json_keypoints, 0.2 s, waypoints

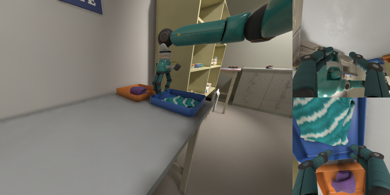R 445 -477 67, 0 0 -100, 3 100 0, 45, tips 0 -32 146, 12 31 147, -12 30 147. L 557 248 199, -48 -35 -80, 61 -80 -2, 40, tips 0 29 145, 12 -28 147, -12 -29 147. Base. Head -46 20. Camera 167 -67 203, 65 -68 -34, -72 -70 0
{"right": {"points": [444.6, -477.1, 186.7, 443.9, -509.4, 66.6, 445.7, -444.2, 66.8], "thumb": [0.0, -32.0, 145.6], "index": [11.5, 30.5, 146.7], "middle": [-11.5, 30.2, 146.7]}, "left": {"points": [614.7, 290.4, 295.2, 574.7, 224.6, 198.4, 538.4, 272.3, 199.6], "thumb": [0.0, 28.8, 145.4], "index": [11.5, -27.7, 146.9], "middle": [-11.5, -28.6, 146.8]}, "base": [0.0, 0.0, 0.000], "head": [-0.802, 0.348]}

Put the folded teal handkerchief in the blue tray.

{"right": {"points": [444.4, -484.2, 186.7, 440.6, -531.7, 66.3, 444.1, -434.4, 67.1], "thumb": [0.0, -48.0, 145.5], "index": [11.5, 46.8, 146.6], "middle": [-11.5, 46.5, 146.6]}, "left": {"points": [614.8, 290.4, 295.1, 574.8, 224.6, 198.3, 538.4, 272.3, 199.5], "thumb": [0.0, 28.9, 145.3], "index": [11.5, -28.3, 147.0], "middle": [-11.5, -28.4, 146.8]}}
